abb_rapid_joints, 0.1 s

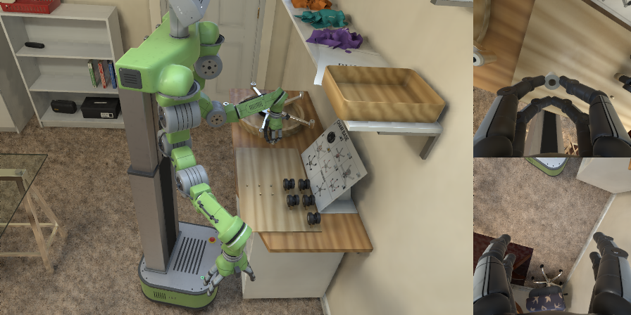R joints 52 -21 78 53 124 142 41, 326 -512 975, 0 0 -100, 86 52 0, 126, tips 18 -74 147, 18 74 147, -18 74 147, -18 -74 147. L joints 22 -31 67 74 125 142 -132, 397 323 932, 0 -1 -100, 58 -82 1, 18, tips 19 17 146, 18 -17 146, -18 -6 143, -18 5 143. Torso joints 787. Base. Camera 369 -1067 1978, -8 75 -65, 98 16 7
T_ROB_R: MoveAbsJ [52.1,-21.4,78.5,53.0,124.3,142.4,41.0], vmax, fine, tool0;
T_ROB_R: g_MoveTo 126.1;
T_ROB_R: Set_thumb [18.4,-73.8,146.7];
T_ROB_R: Set_index [18.4,73.7,146.7];
T_ROB_R: Set_middle [-18.4,73.7,146.7];
T_ROB_R: Set_ring [-18.4,-73.7,146.7];
T_ROB_L: MoveAbsJ [22.2,-31.0,66.6,74.2,125.3,141.8,-132.2], vmax, fine, tool0;
T_ROB_L: g_MoveTo 17.8;
T_ROB_L: Set_thumb [18.6,16.6,146.1];
T_ROB_L: Set_index [18.4,-17.2,146.1];
T_ROB_L: Set_middle [-18.4,-5.9,142.6];
T_ROB_L: Set_ring [-18.4,4.6,142.6];
Set_torso [787.4];
Set_base [0.0,0.0,0.0];

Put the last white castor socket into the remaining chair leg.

T_ROB_R: MoveAbsJ [52.0,-21.4,78.4,53.0,124.3,142.4,41.1], vmax, fine, tool0;
T_ROB_L: MoveAbsJ [32.6,-29.2,66.4,72.4,124.7,141.9,-131.7], vmax, fine, tool0;
T_ROB_L: g_MoveTo 2.8;
T_ROB_L: Set_thumb [18.6,-3.0,137.3];
T_ROB_L: Set_index [18.4,10.8,133.2];
T_ROB_L: Set_middle [-18.4,11.4,132.8];
T_ROB_L: Set_ring [-18.4,-12.0,132.9];
Set_base [0.0,-0.1,0.0];
